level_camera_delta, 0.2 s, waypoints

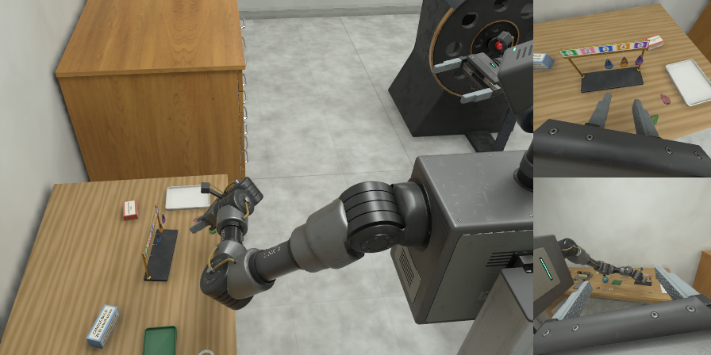R 452 610 1030, -94 7 -33, -34 -12 93, 110. L -195 1060 977, -70 71 11, 32 17 93, 38. Camera 1184, 0 67 75, 100 -1 0

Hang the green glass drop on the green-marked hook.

R500500500 L510503511493510486500
